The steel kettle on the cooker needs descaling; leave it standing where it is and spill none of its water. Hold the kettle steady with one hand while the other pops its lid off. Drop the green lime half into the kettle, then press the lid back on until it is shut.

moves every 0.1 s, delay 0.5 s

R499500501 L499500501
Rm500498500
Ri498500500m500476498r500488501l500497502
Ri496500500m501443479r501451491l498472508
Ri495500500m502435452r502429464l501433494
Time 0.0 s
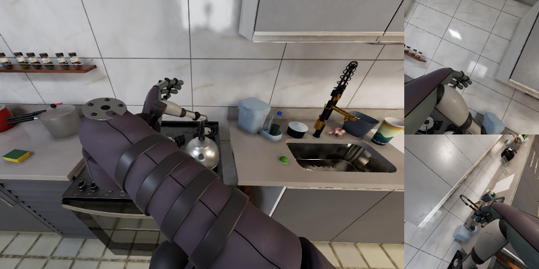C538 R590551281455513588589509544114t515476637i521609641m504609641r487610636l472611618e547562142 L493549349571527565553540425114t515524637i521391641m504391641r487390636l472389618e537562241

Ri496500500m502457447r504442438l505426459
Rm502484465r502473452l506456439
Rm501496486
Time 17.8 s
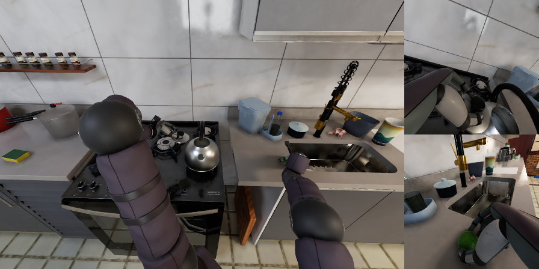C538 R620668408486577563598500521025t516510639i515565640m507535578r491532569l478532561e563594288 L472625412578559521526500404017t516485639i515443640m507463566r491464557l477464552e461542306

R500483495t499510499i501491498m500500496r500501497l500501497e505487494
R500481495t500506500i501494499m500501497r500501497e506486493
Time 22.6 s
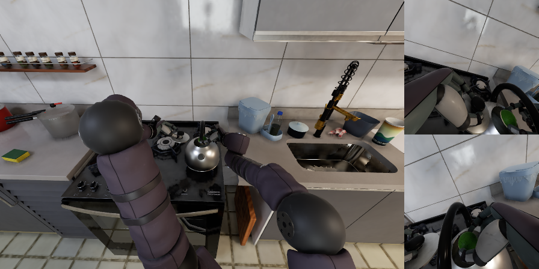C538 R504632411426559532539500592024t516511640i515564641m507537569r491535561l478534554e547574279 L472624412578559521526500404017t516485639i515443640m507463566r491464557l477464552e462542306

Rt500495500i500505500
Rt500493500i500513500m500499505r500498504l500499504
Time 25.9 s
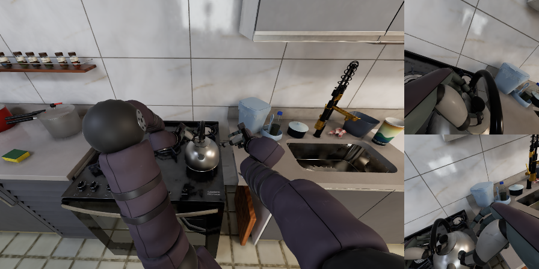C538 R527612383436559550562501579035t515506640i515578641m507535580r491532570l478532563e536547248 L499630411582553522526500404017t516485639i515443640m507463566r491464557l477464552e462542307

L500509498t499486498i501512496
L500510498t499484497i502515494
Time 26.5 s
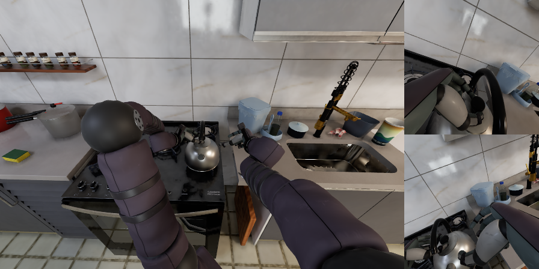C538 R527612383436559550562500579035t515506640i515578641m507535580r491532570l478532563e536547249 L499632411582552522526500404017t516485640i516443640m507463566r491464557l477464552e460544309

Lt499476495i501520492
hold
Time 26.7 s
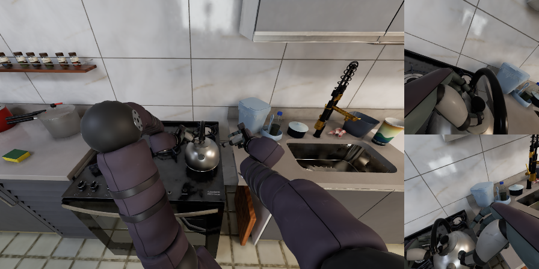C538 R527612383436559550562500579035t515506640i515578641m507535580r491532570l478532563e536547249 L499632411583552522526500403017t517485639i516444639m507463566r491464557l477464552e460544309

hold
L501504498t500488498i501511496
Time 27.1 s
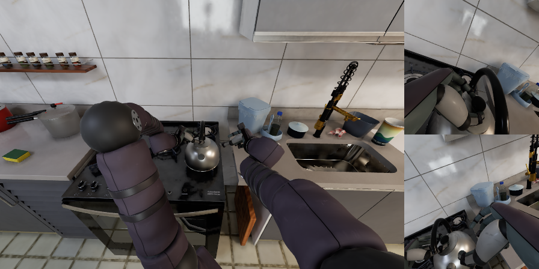C538 R527612383436559550562500579035t515506640i515578641m507535580r491532570l478532563e536547249 L499633412583551523526501403017t518485640i517444639m507463566r491464557l477464552e459544310

L501498498t500504500i500495500
L496495496t499510500i500484501m500501503r500502503l500502503
L488491495t498521499i499469501m500502508r500503507l501503506
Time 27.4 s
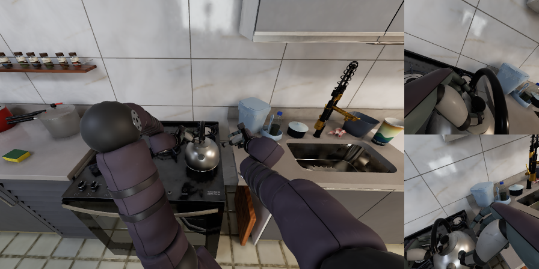C538 R527612383436559550562500579035t515506640i515578641m507535580r491532570l478532563e536547249 L499632412583551523526501403017t518485640i516444639m507463566r491464557l477464552e459544310

L478484492t497513500i498474501m500503509r500503509l501503507
L468478490t498504500i498488500m500501509r500501507l501502507
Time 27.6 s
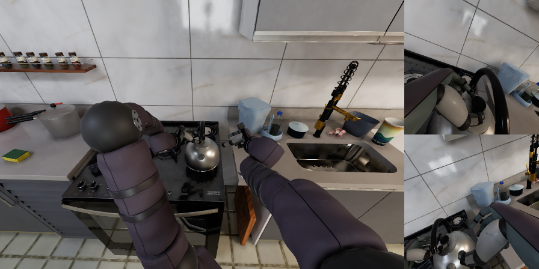C538 R527612383436559550562500579035t515506640i515578641m507535580r491532570l478532563e536547249 L499633411583552523526500404018t518486640i518444639m507463566r491464557l477464552e460544309

L460470487t499496500i499500500m500500506r500501506
L454464485m500499504l500501503
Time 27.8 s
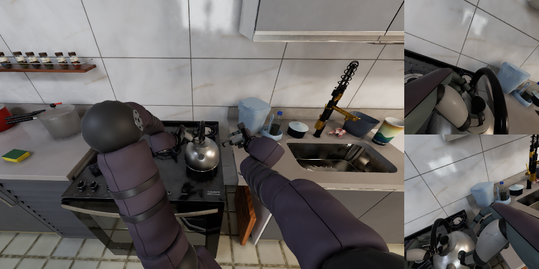C538 R527611383436559550562500579035t515506640i515578641m507535580r491532570l478532563e536547248 L499632411582552522526500404022t518489640i517441639m507463566r491464557l477464552e460544308

L454461485
L457463486m500500501r500500501l500500501
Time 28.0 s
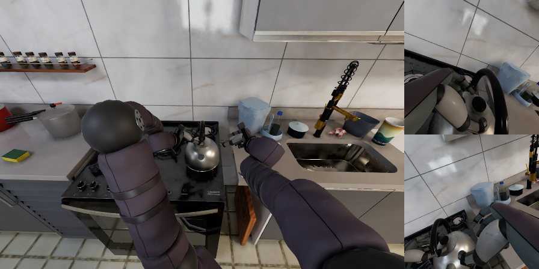C538 R527612383436559550562501579035t515506640i515578641m507535580r491532570l478532563e536547248 L497631410582552522526500404045t517502639i517420640m507465571r491466562l477467556e461543308

L464468488
L470474490e510498497
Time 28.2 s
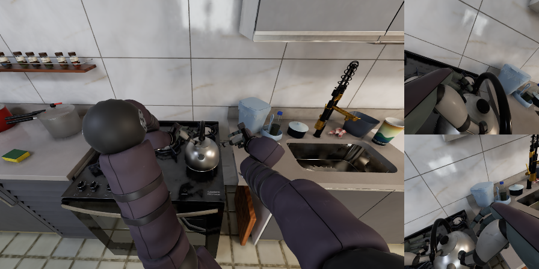C538 R527612383436559550562501579035t515506640i515578641m507535580r491532570l478532563e536547248 L493628409582552522527500404048t515503640i515414640m507465577r491467567l478468560e463542306

L481482493
hold
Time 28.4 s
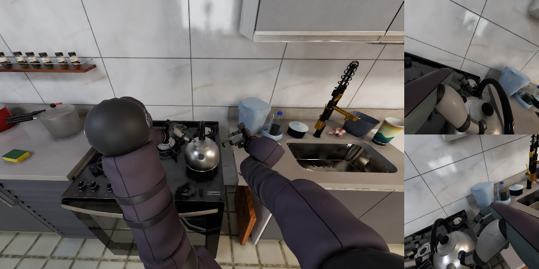C538 R527612383436559550562501579035t515506640i515578641m507535580r491532570l478532563e536547248 L485623407582553523527500404046t515501639i515415640m507465579r491468569l478468562e466540303

hold
L499498498
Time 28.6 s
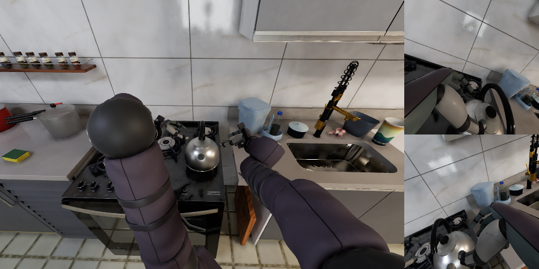C538 R527612383436559550562501579035t515506640i515578641m507535580r491532570l478532563e536547248 L479617405582553523527500404045t515500639i515415640m507465579r491468570l478468562e469539301

hold
hold
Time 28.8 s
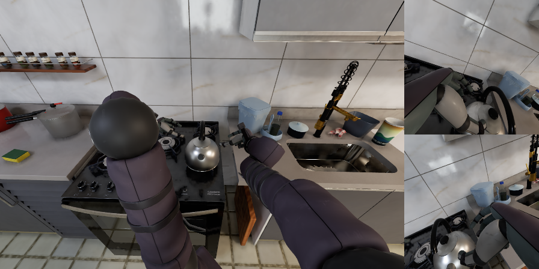C538 R527612383436559550562500579035t515506640i515578641m507535580r491532570l478532563e536547248 L474613404582553522527500404045t515500639i515416640m507465580r491468570l478468563e471538300

hold
hold
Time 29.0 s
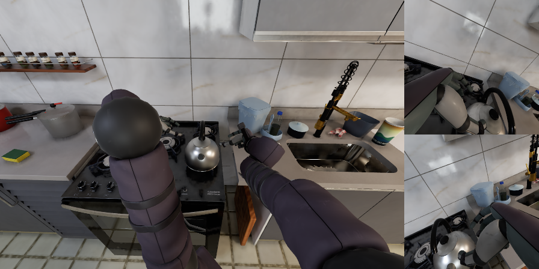C538 R527611383436559550562500579035t515506640i515578641m507535580r491532570l478532563e536547248 L473612404582553522526500404045t515500639i515416640m507465580r491468570l478468563e472538300

hold
hold
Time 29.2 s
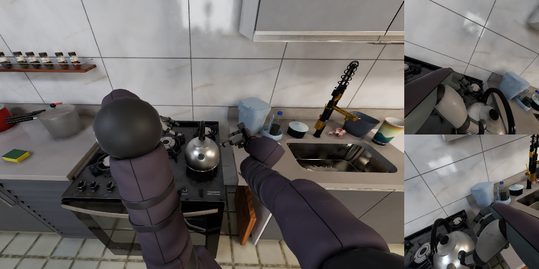C538 R527611383436559550562500579035t515506640i515578641m507535580r491532570l478532563e536547248 L473612404582553522526500404045t515500639i515416640m507465580r491468570l478468563e472538300

hold
hold
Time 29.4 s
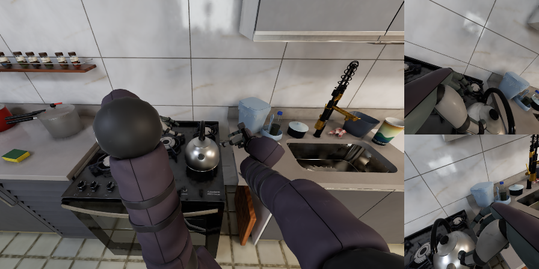C538 R527611383436559550562500579035t515506640i515578641m507535580r491532570l478532563e536547248 L473612403582553522526500404045t515500639i515416640m507465580r491468570l478468563e472538300

hold
hold
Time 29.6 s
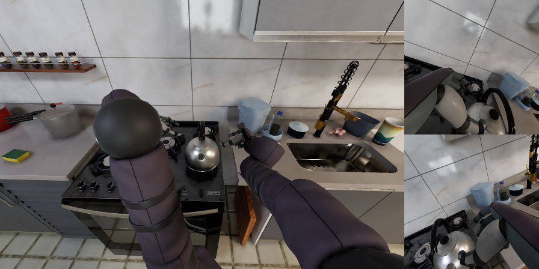C538 R527611383436559550562500579035t515506640i515578641m507535580r491532570l478532563e536547248 L473612403582553522526500404045t515500639i515416640m507465580r491468570l478468563e472538300

hold
hold
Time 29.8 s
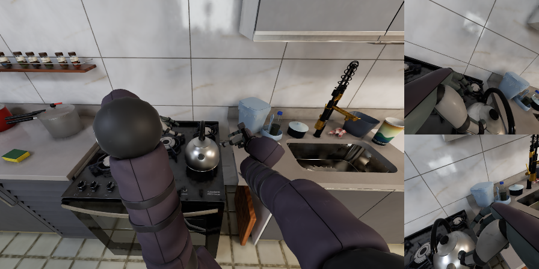C538 R527611383436559550562500579035t515506640i515578641m507535580r491532570l478532563e536547248 L473612403582553522526500404045t515500639i515416640m507465580r491468570l478468563e472538300

done
